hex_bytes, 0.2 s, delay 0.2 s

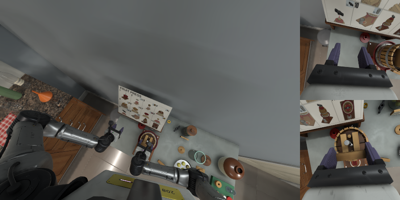R -28 783 -39, 26 79 56, 91 -1 -41, 75. L -238 782 75, 25 77 59, 92 0 -40, 50. Base. Head 11 69. Camera 1023, 0 93 36, 100 0 0

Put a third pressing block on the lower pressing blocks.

8087F780E8008008004EE80080080080080080077B800800800800800
